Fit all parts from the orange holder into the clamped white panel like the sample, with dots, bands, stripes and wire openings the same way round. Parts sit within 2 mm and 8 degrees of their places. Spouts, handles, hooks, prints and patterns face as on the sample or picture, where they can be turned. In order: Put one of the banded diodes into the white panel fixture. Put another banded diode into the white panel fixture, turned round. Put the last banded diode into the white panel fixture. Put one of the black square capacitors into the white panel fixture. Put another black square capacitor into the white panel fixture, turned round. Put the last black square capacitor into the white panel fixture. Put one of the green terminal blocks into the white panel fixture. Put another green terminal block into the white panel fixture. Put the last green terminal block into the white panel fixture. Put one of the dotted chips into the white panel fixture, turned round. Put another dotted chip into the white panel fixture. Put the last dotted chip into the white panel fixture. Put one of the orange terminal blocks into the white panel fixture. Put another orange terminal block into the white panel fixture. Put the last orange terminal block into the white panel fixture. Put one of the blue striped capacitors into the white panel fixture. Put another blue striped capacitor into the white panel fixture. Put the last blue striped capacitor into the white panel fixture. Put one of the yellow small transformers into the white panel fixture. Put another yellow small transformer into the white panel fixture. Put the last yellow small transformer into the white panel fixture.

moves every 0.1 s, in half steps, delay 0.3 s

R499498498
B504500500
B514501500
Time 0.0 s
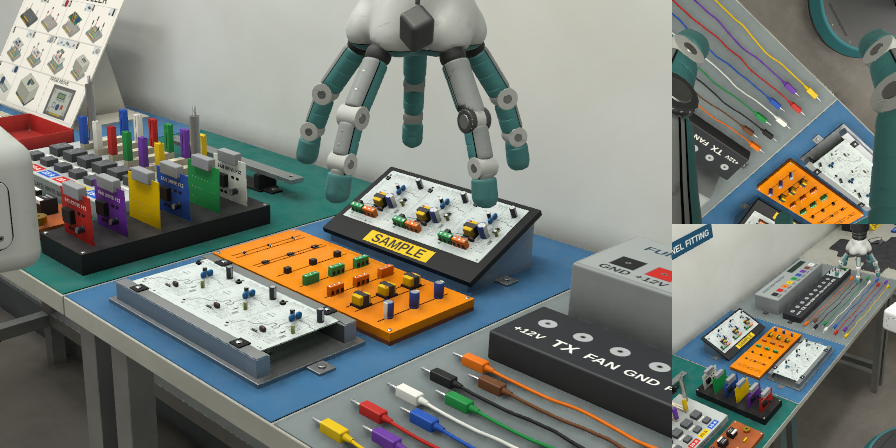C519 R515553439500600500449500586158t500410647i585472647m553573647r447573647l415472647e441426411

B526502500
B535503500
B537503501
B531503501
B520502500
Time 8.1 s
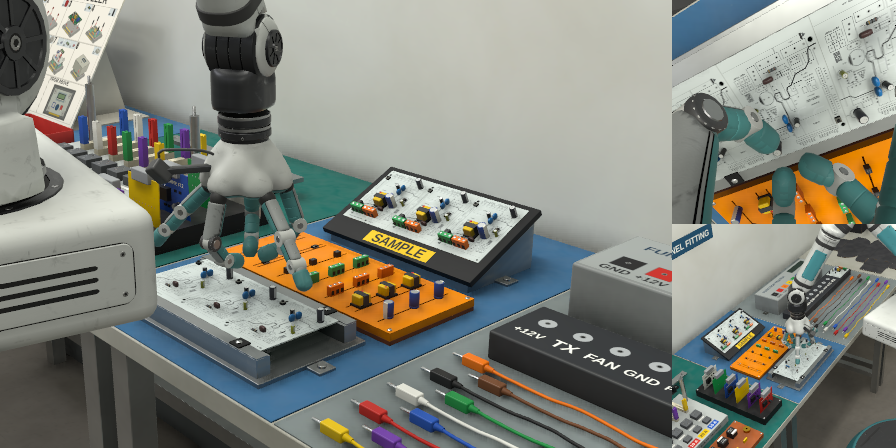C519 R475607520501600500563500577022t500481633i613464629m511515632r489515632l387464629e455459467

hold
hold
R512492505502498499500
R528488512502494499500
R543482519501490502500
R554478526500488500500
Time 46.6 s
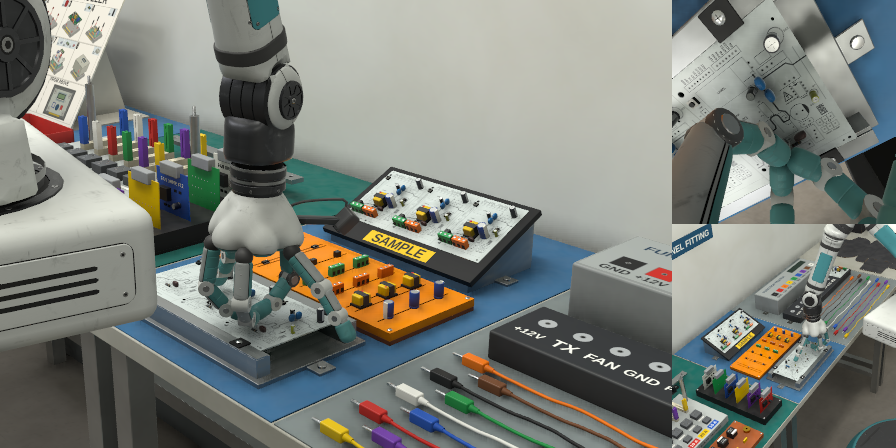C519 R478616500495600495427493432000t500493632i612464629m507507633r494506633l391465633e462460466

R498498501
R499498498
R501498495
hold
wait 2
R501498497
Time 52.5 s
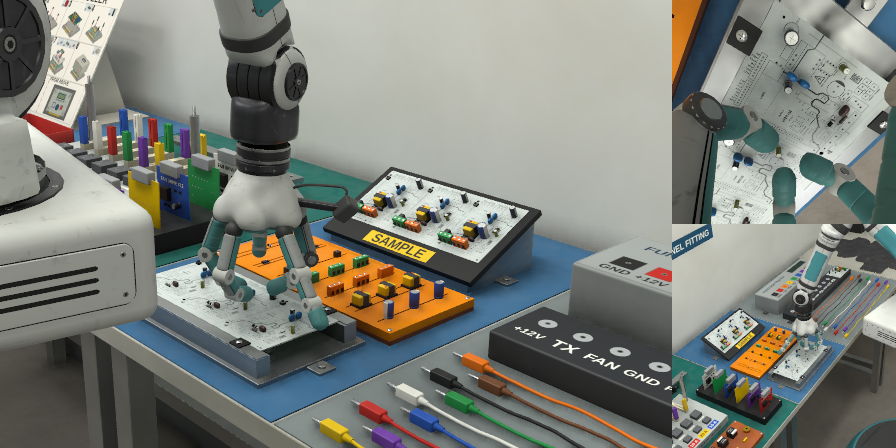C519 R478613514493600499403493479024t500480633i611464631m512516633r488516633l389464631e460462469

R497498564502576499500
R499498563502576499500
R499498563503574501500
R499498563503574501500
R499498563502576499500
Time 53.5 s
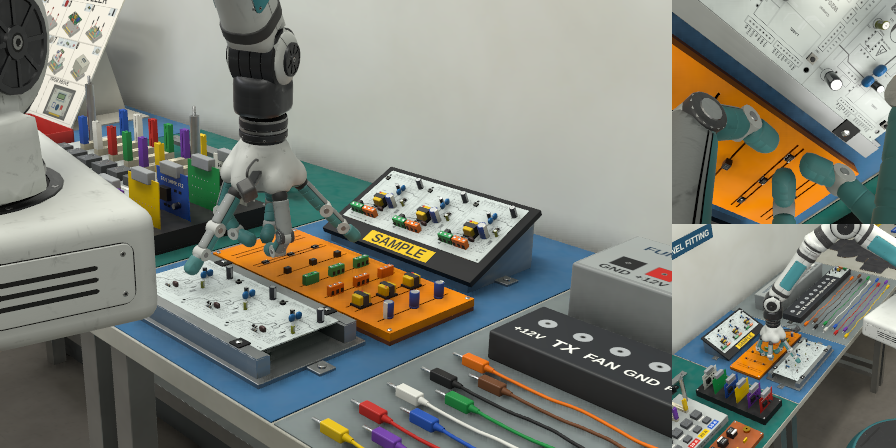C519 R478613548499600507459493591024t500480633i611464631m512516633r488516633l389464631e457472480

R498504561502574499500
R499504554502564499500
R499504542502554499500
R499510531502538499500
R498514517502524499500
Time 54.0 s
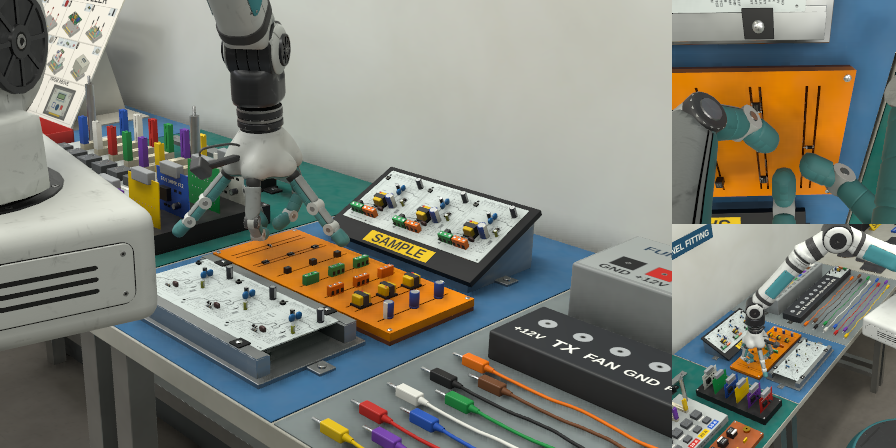C519 R478614566504600506527493596024t500480633i611464631m512516633r488516633l389464631e455483488

R499510505
R500502500
R501498497500500500500
hold
hold
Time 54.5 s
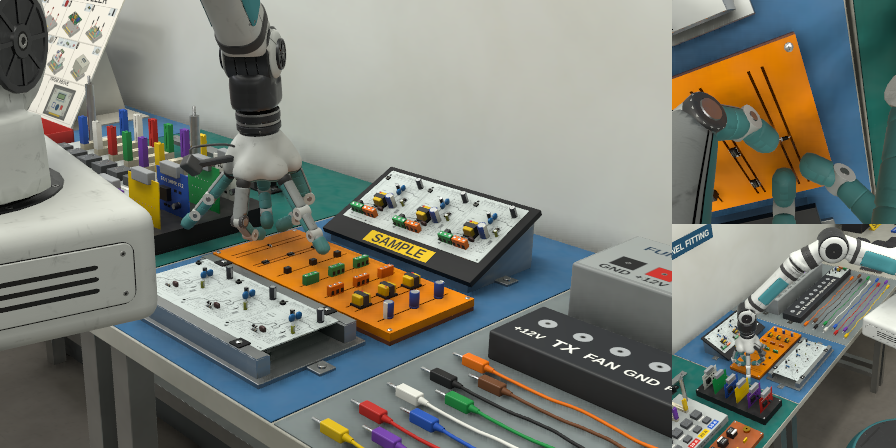C519 R478617572506600505551493586024t500480633i611464631m512516633r488516633l389464631e454490492

R502504499t500502500m499499500r501498500l498500498
R502510499t500505500m497496500r503496500
R502510499t500505500r503496500
R499508498t500502499m499499499r501499499l498499498
R499508498t500507496i499500500m496495496r504494496l500499500
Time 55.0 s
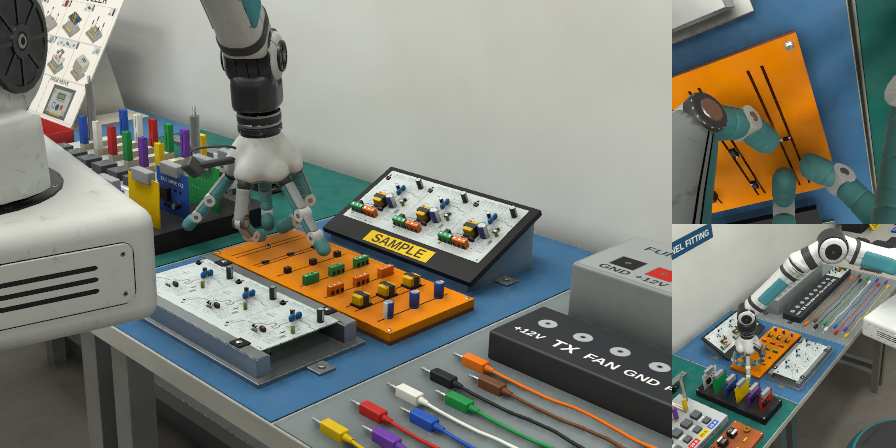C519 R478619573506600504551493586021t500482633i611464631m511515633r489515633l389464631e454492492

R499508498t500501499i502500498m499499499r501499499l498499498
R500506496t500505497i500501500m497495497r503496497l500500499
R500504496t500507496i499501501m496494496r504494496l503501503
R499502498t500498502i502499498m501501502r499501502l497499497
R499502498i505498495l496499496
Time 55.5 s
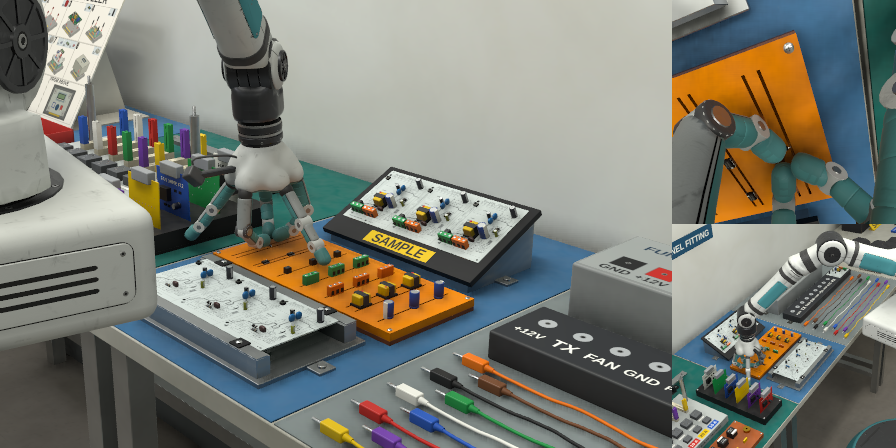C519 R478621573506600504551493586010t500488630i609465633m508511631r492510631l389464631e455494493

Ri507497493
hold
Ri504499496
Ri504499496
Rt500500501i503499497m499499500r501499500
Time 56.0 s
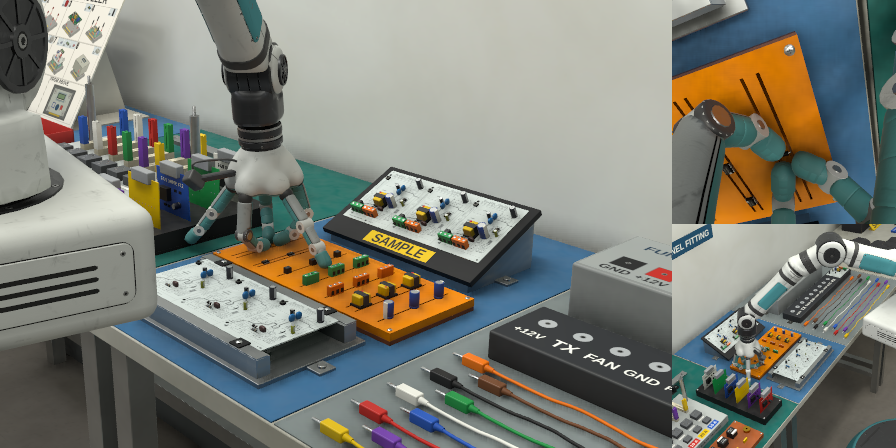C519 R478622573506600505551493586011t500487632i609465632m508511632r492511632l388464630e455494493

Rt500504501m497496500r503496500
hold
Rt500504501m497496500r503496500
Rt500504501m497496500r504496500
Rt500504501m496496501r505495501
Rt500504500m495495501r505496501
Rt500501498i502499498m498499498r503499497l501500501
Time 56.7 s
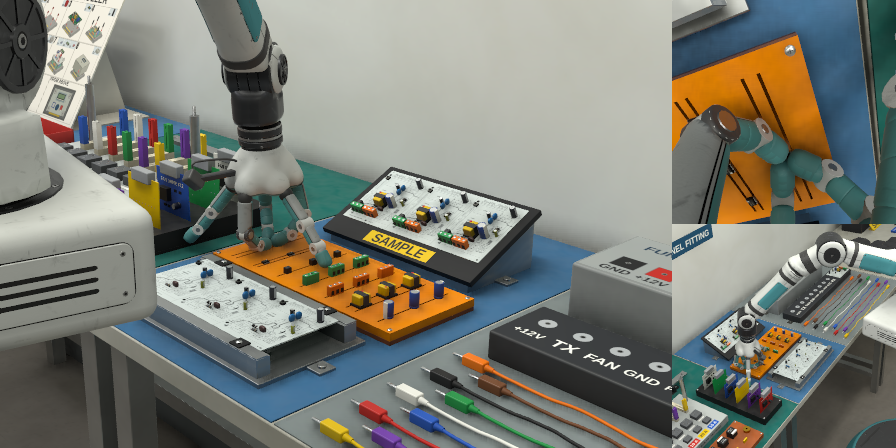C519 R478622573506600505551493586003t500491632i610464632m507508633r493507633l387464629e455494493

Rt500503495i499500501m497498495r503498495l504501504
Ri496501503l506502505
Rt500505497i495502504m495496497r505496497l506502505
Ri495502504m495496497r505497498l506502505
Ri494502505l506502505
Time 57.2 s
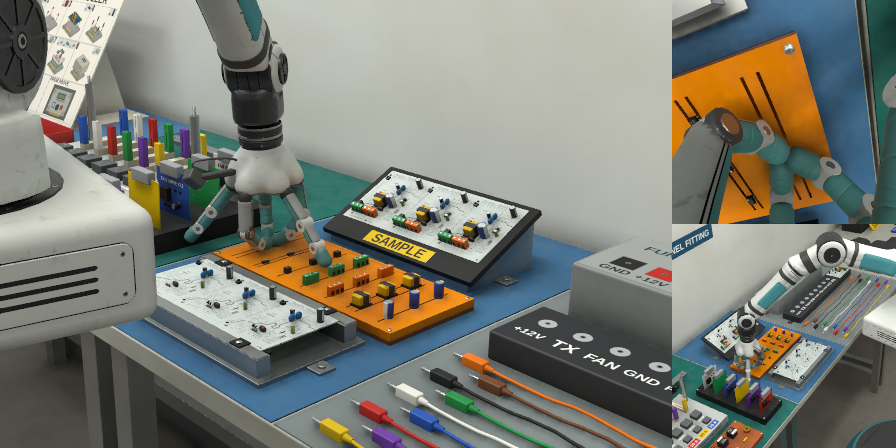C519 R478622573506600505551493586001t500492632i609464632m507506633r494505633l389464631e455494493

Rt500505497i494502504l506502505
hold
Ri498500501l506502504
Ri497501502l505502503
Rt500505496i496501503
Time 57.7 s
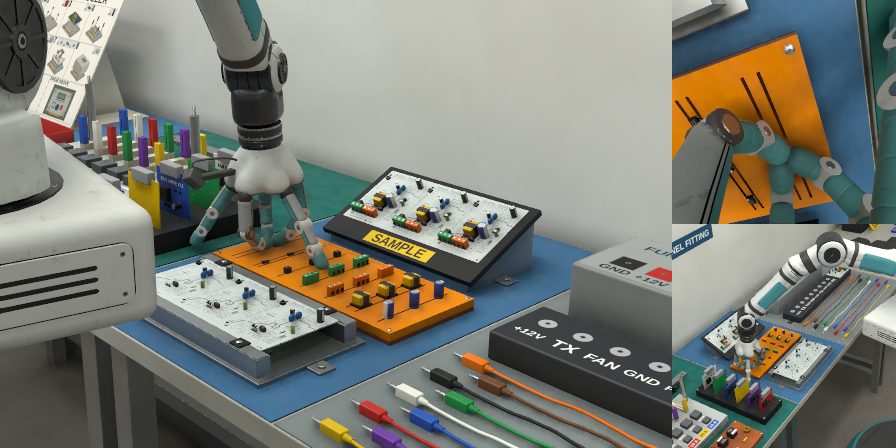C519 R478622573506600504551493586000t500493633i599468640m507506634r494505634l396466637e455494493

Ri496501502l506502504
Ri501500499l496499497
Rt500504497i501500499r503498498
hold
Ri502500499l497499497
Rl497499497
Rl497499497
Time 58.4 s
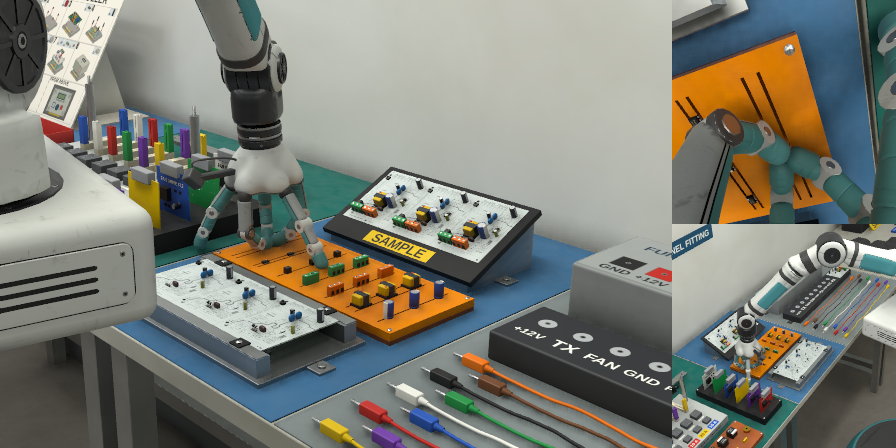C519 R478622573506600504551493586000t500493633i598468641m507506634r494505634l394466635e455494493

Ri501499499r502498498l499499499
Rt500503498i501499499
hold
Rm497498498
Ri501500499
Rr501499499
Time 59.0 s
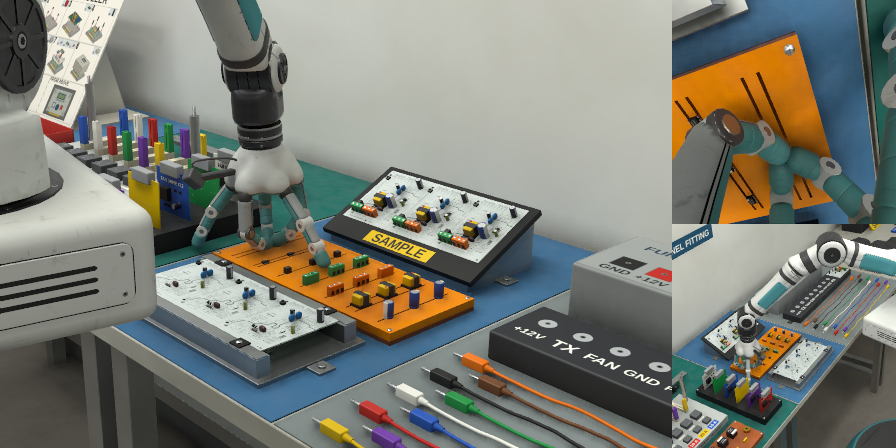C519 R478622573506600505551493586000t500493633i600467639m507506634r493506634l391464632e455494493

Ri501500499
Ri509497492l498500499
R501496497i510497492
R501490497i510497492
R500482496i506498495
R498476497t500502499l499500499
R499474498l497499497
R499474498l497499496
R499482498l498499497
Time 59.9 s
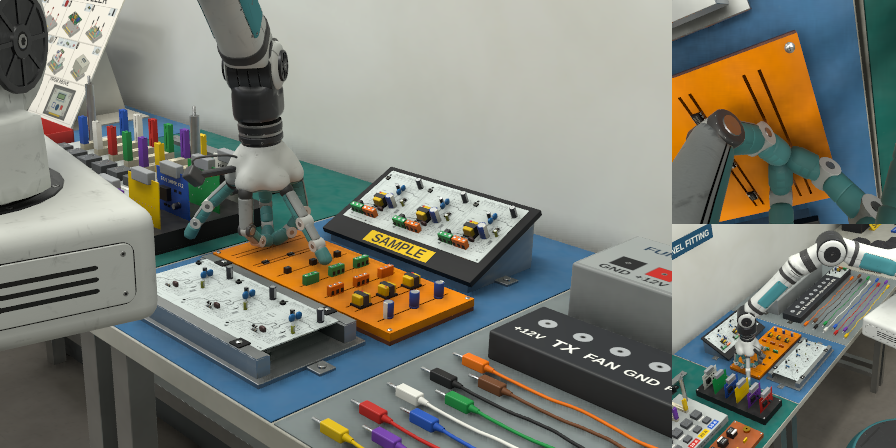C519 R478620573506600505551493586000t500494633i610464630m506506634r493506634l389464631e455493493

Rl500500499
Rl501500501
Rl501500501
R500496496
R497492490
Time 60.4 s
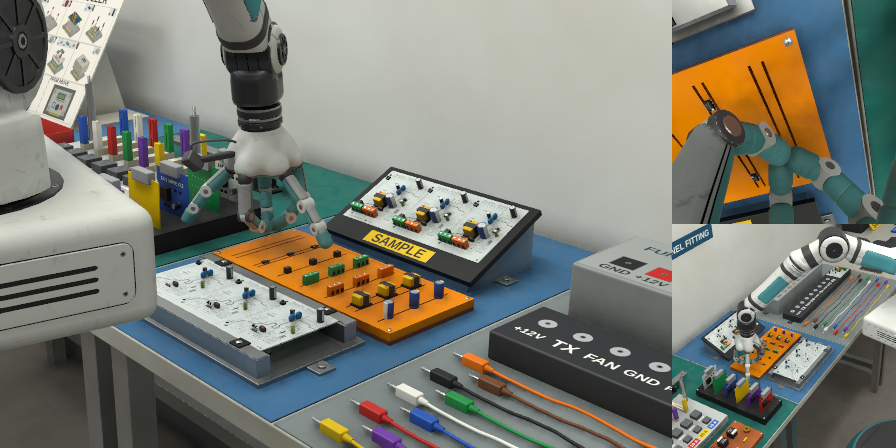C519 R478616573506600505551493586000t500494633i612464629m506506634r493506634l388464629e454490492

R493488483
R487484477501500502500
R483482471
R477482456498500501500
R470484443498500501500
R464490433499500503500
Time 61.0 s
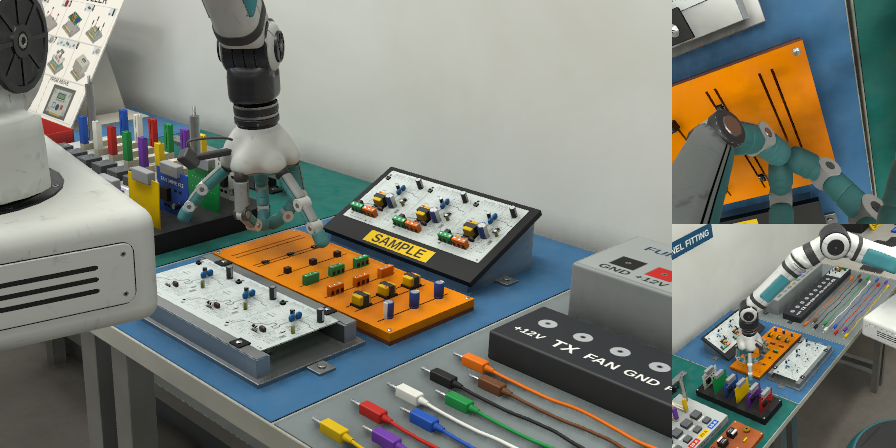C519 R477614570506600505551493586000t500494633i612464629m506506634r493506634l388464629e454486490

R463496427498500504500
R466498432498500504500
R469498442
R476498454499500503500
R483498466
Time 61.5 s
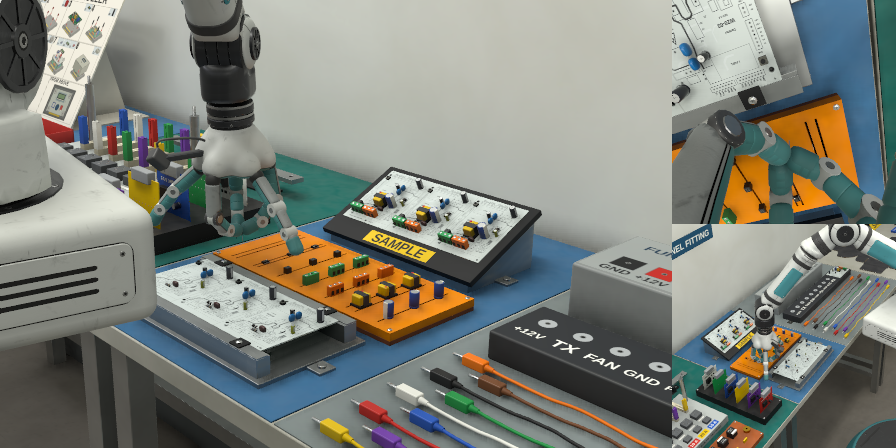C519 R468611554504600504551495586000t500494633i612464629m506506634r493506634l388464629e450474484

R492498482
R496498493
hold
hold
R490498487500506500500
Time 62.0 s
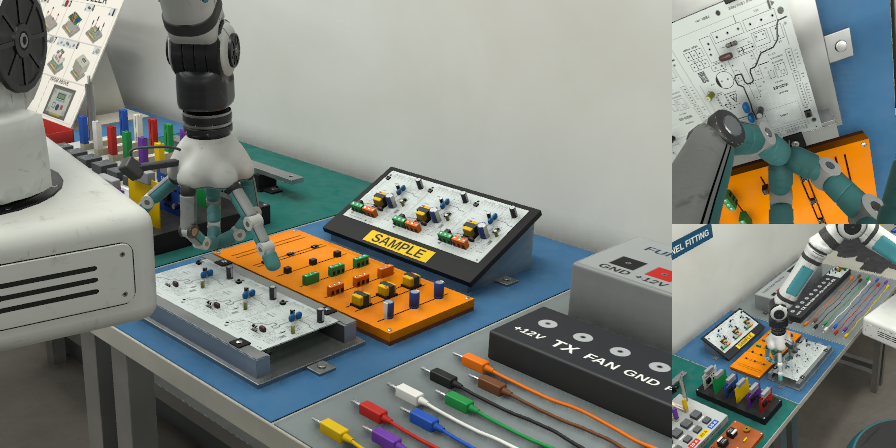C519 R463611544502600504551496586000t500494633i612464629m506506634r493506634l388464629e448468479

R480498477502514499500
R469496467502520499500
R461498460503524498500
R460504458503526498500
R465506463502524499500
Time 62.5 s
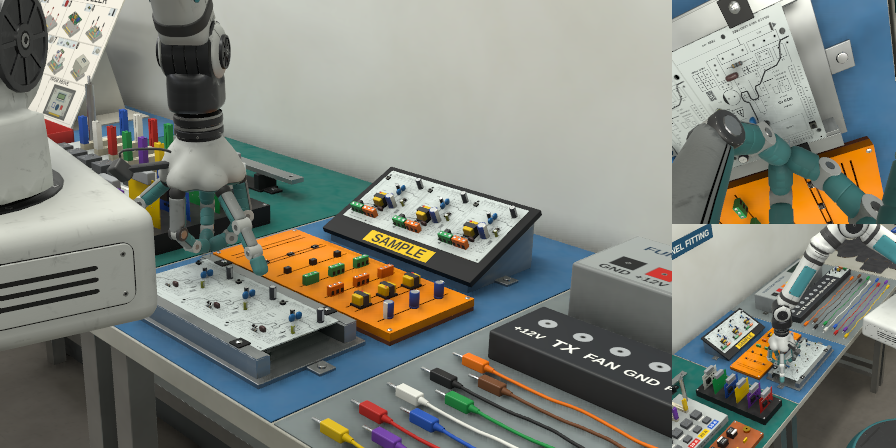C519 R460611541503600504557495582000t500494633i612464629m506506634r493506634l388464629e447467479

R474512471502518499500
R483514482502510499500
R491514489500504500500
R497512495500502500500
R498508497
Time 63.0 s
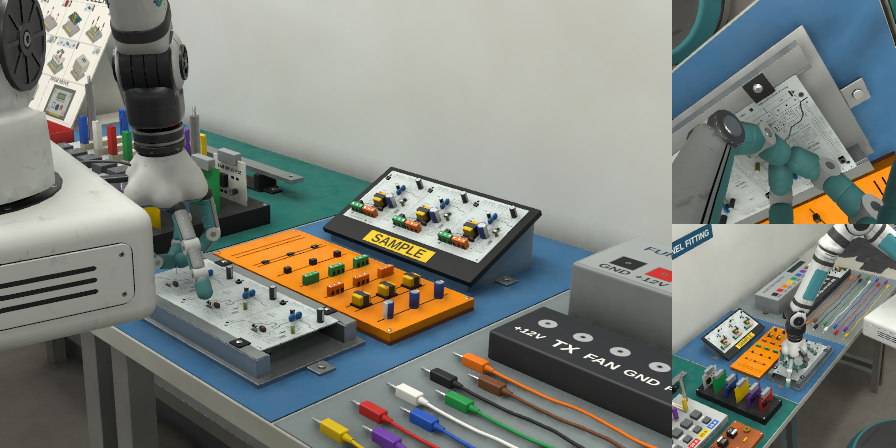C519 R451614532505600505573493568000t500494633i612464629m506506634r493506634l388464629e442463476

hold
R501498497
hold
hold
R499498498
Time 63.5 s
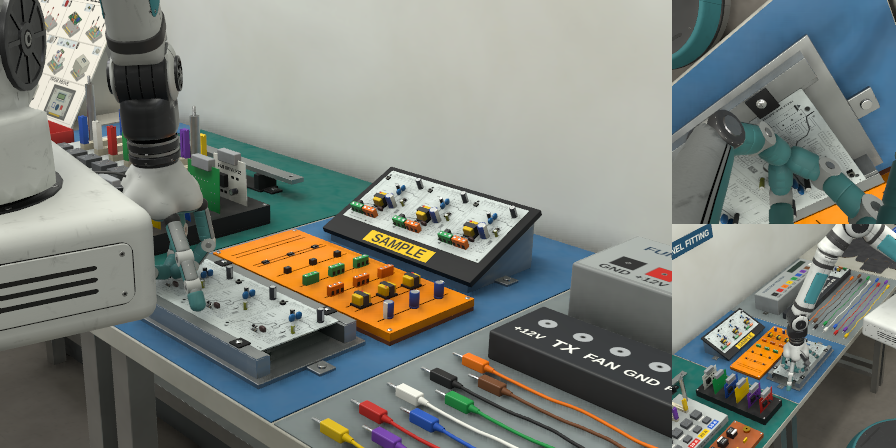C519 R450616531505600505573493568000t500494633i612464629m506506634r493506634l388464629e441465477

hold
hold
R501502497
R501506497
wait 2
R498504497
R497504495
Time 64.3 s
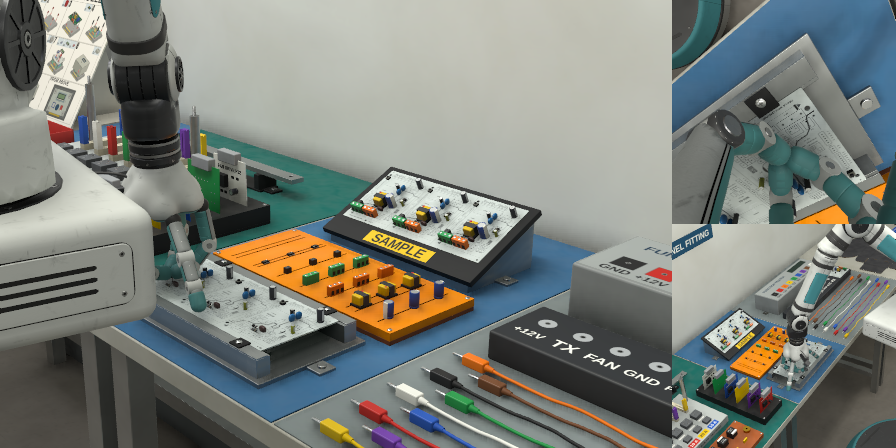C519 R450616531505600505573493568000t500494633i612464629m506506634r493506633l388464629e441465478

hold
hold
hold
hold
hold
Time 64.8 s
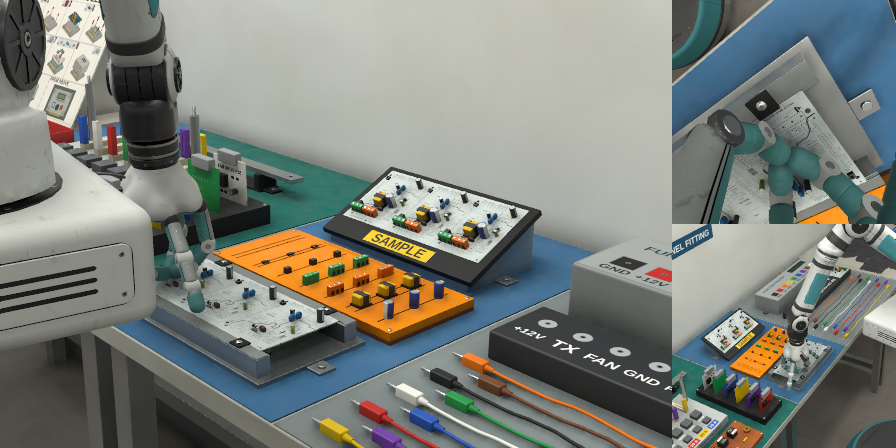C519 R450617531505600505573493568000t500494633i612464629m506506634r493505633l388464629e441465478

R499502498
hold
hold
R501502497
Rt500498499i499500501m499501498r503501499
